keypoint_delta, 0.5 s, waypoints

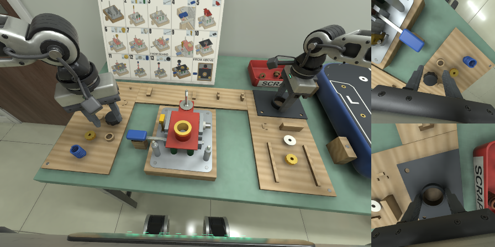R 326 413 380, 0 100 0, 10 0 100, 53. L -205 345 256, 0 100 0, -94 0 -33, 44. Base. Head 2 55. Camera 432, 0 82 57, 100 0 0

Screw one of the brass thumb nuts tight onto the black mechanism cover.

R500500500500500510498500490 L436530495545500460454500542 B500500500 E501500
